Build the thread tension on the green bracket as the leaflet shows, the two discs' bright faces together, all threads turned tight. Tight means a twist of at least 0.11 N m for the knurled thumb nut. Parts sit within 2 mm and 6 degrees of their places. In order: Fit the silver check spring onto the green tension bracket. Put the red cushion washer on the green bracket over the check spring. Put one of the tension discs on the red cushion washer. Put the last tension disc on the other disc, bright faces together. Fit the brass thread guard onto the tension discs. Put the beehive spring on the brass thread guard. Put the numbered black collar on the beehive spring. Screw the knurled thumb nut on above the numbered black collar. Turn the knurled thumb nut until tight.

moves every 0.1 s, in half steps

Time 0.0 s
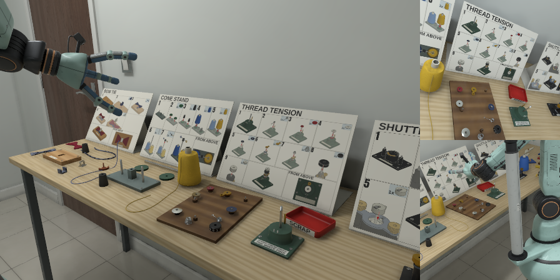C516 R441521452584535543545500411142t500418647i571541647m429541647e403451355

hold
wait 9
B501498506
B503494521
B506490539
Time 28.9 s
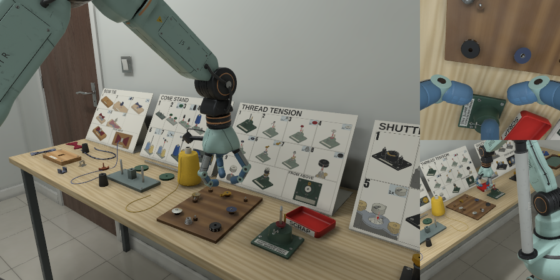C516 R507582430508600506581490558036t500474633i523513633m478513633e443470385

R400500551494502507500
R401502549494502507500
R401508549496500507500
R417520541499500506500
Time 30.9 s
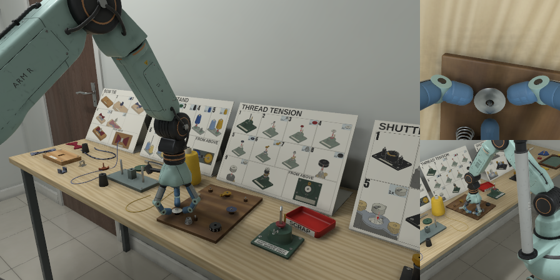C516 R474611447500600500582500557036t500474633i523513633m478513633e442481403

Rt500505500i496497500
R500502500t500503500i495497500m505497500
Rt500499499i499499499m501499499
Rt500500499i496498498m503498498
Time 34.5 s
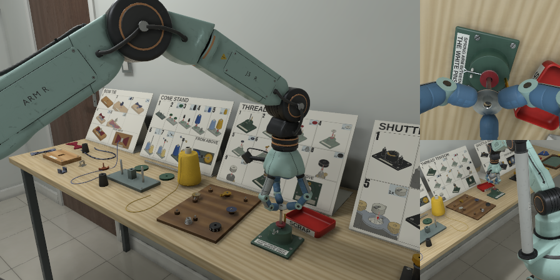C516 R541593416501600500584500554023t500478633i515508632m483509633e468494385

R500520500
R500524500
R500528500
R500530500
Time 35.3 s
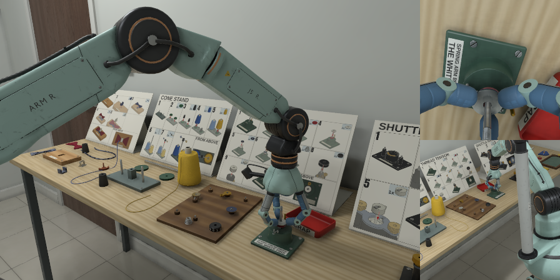C516 R541603416500600500584500554023t500478632i515508632m483509633e471499386

R500504500i498497498m504496497
hold
hold
Rt500503499i498498499m503497498
Rt500501500i499499500m501499500
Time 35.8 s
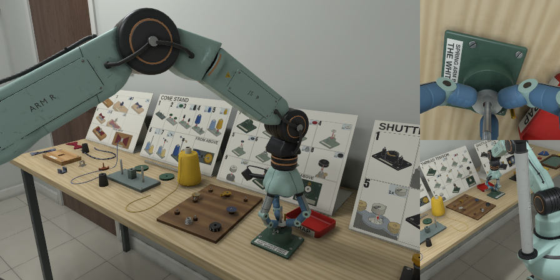C516 R541604416501600500584499554023t500478633i515508632m483509633e471499386

Rt500499500i501501500m499501500
Rt500496500i503502500m497502500
Rt500494500i505503500m495503500
Rt500497500i506504500m495503500
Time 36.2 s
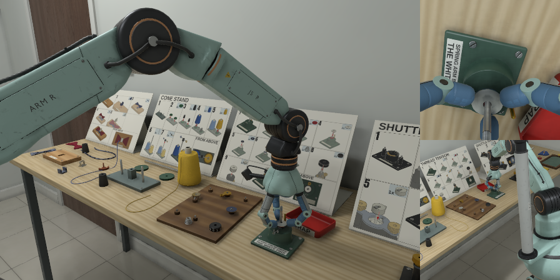C516 R541604416501600500584499554027t500476633i517509633m482510633e471499386

hold
hold
hold
Rm500501500
R500498500
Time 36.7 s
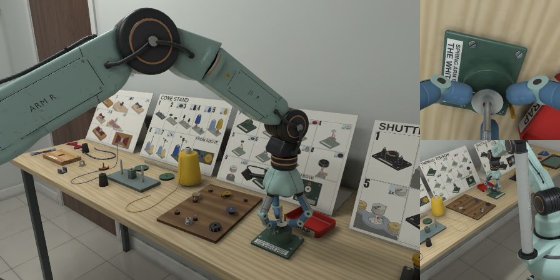C516 R541604416501600500584499554036t500474633i522512633m478513633e471499386

R500488500
R500474500
R500450500
R498432501
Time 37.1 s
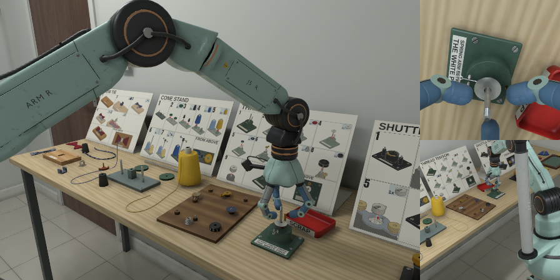C516 R541598416501600500584499554036t500474633i522512633m478513633e470496385

R491436510
R478452523
R455478548
R434500572
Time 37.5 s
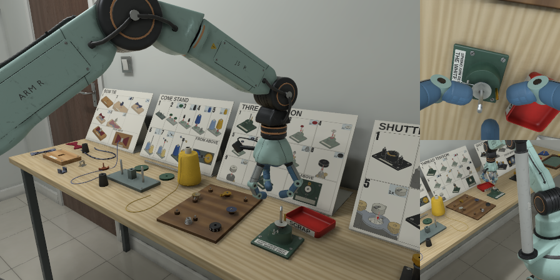C516 R534588424501600500584499554036t500474633i522512633m478513633e464489386

R424518582
R421530585
R425544578
R436554564
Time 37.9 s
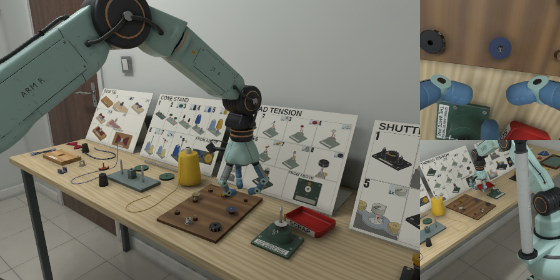C516 R517595441501600500584499554036t500474633i522512633m478513633e458488395

R455556546
R477546525500498500500
R492526508
hold
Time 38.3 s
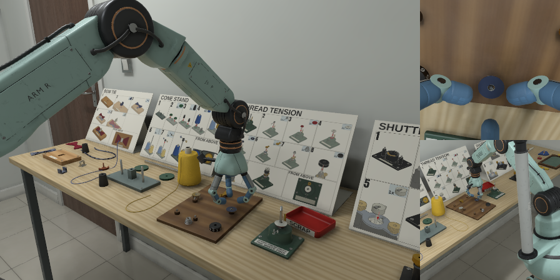C516 R512604446501600499584500555036t500474633i522512633m478513633e457492400

hold
hold
hold
R502512500
R504524501
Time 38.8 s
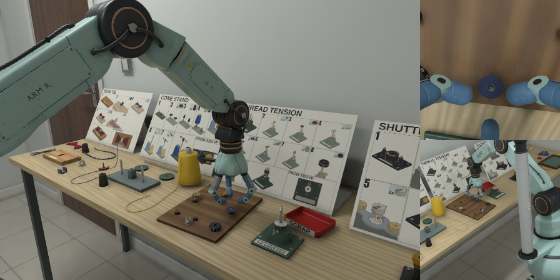C516 R513604446501600500584499555036t500474633i522512633m478513633e457493400

R504530501501500502500
R502528500
R500520500
R498514501t500505500i495498500m504497500
